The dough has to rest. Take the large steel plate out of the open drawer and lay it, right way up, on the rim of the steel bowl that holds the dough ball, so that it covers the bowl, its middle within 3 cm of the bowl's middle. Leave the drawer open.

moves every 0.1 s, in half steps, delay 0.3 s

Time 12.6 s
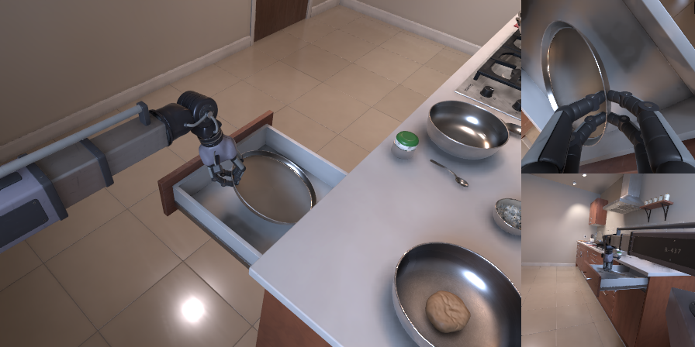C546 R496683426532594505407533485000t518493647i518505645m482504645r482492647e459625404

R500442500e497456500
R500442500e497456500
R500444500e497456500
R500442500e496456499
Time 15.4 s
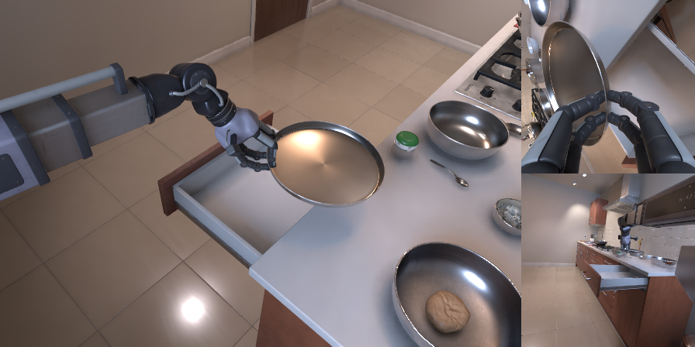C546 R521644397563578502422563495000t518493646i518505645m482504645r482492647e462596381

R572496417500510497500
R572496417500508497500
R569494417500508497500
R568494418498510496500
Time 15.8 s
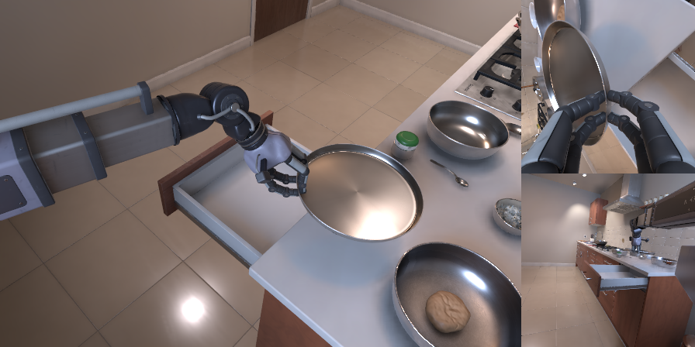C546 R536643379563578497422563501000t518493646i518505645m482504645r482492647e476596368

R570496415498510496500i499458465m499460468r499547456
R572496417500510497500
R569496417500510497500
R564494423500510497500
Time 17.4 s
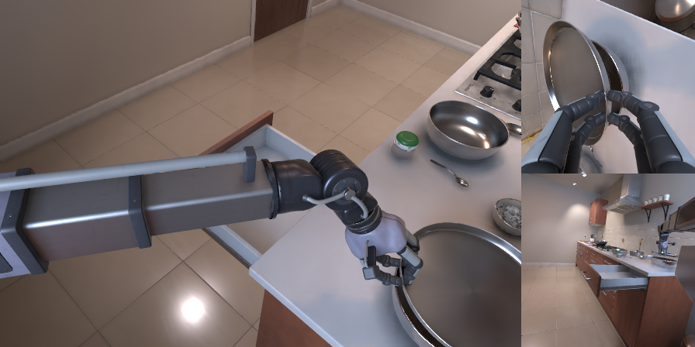C546 R575643335562577487424563514000t519493646i518505645m482504645r482492647e513596337

R499506502e500508503
R499522502e500524503
R500536500e500538503
R500538500e500540503
R498528499t501535474i499458466m499461469r499547454e499530502
R498510499i499458466m499461470r499548454
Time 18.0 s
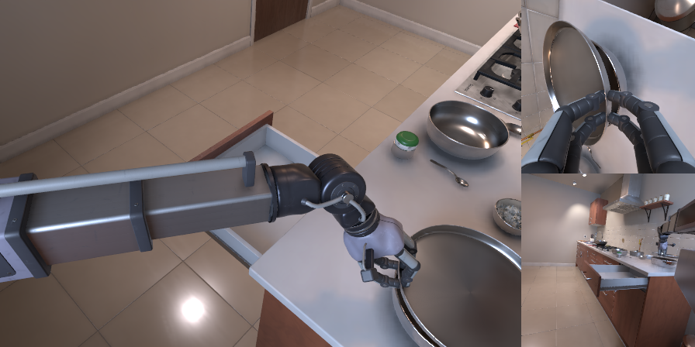C546 R575648335562577487424563514000t519493646i518505645m482504645r482492647e513600337

hold
hold
hold
hold
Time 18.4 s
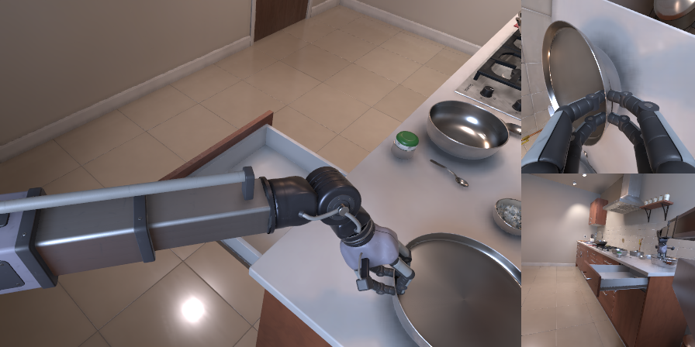C546 R575652335562577487424563514000t519493646i518505645m482504645r482492647e513604337

R500498500498500499500t500520489i499476486m499478487r499530481
R499496502t500501500i500499500m500499500r500501500
Rt500499500i500501500m500501500r500499500
R497494500498500496500t500499500i500501500m500501500r500499500
R494492500500500494500t500499499i500501500m500501500r500499499
R490488502499500492500t500498499i500501499m500501499r500499499
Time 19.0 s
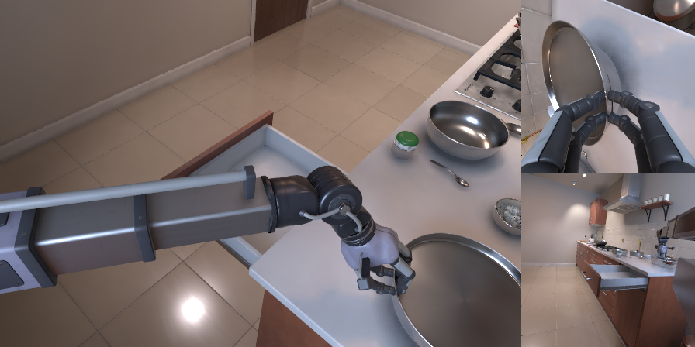C546 R575652335562577486424563513000t518491647i518507646m482505646r482490648e512604337

R483480504498500487500t500492499i500508500m500510500r500493499
R475474505496500483500t500487500i500514500m500516500r500488499
R464472506496500480500t500483500i500519501m500520501r500484500
R452472509496500480500t500483500i500519500m500520500r500482500
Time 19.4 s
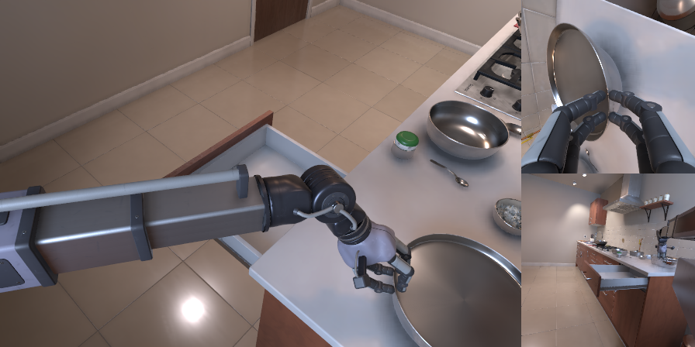C546 R574650335566574486427567513004t518489647i518509646m482507646r482489647e508604338

R443476511496500483500i500514500m500514500
R440480512498500487500m500508500
R450488509499500492500
R461494509
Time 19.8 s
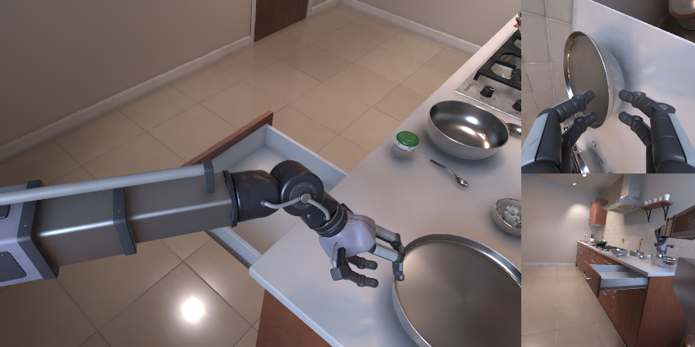C546 R565644337575564484437577511044t518469647i518529647m482529646r482471647e493604340

R479498506500500497500
hold
hold
hold
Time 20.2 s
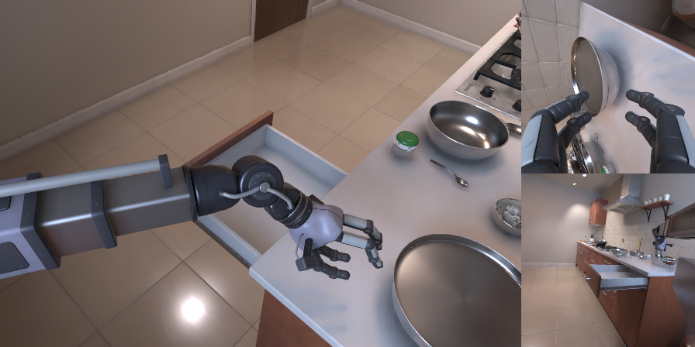C546 R555641339578560484441580510052t518466646i518534646m482534646r482466647e483604341

hold
hold
hold
hold
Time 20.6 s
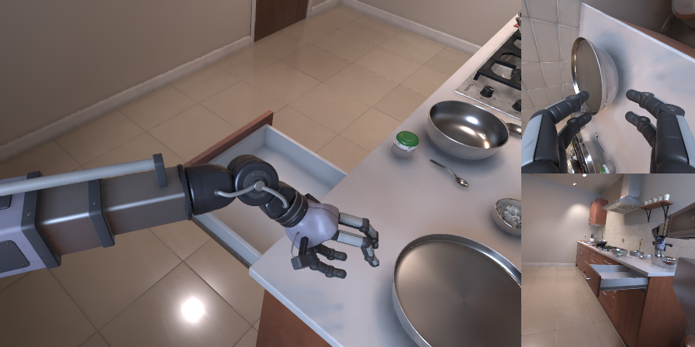C546 R555641339578560484441580510052t518466646i518534646m482534646r482466647e483604341

hold
hold
hold
hold
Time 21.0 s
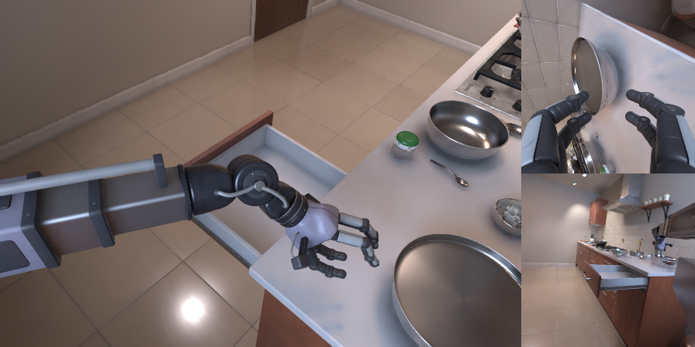C546 R555641339578560484441580510052t518466646i518534646m482534646r482466647e483604341

hold
hold
hold
hold
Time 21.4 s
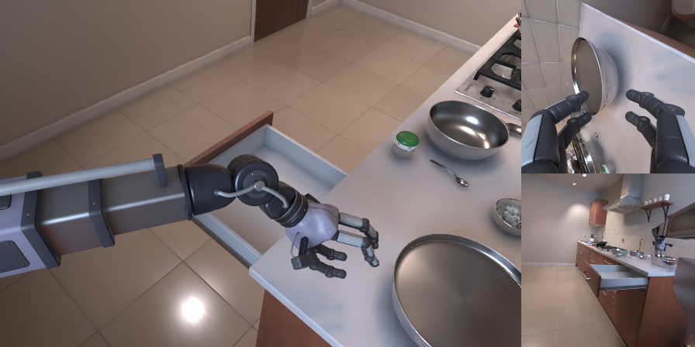C546 R555641339578560484441580510052t518466646i518534646m482534646r482466647e483604341

done
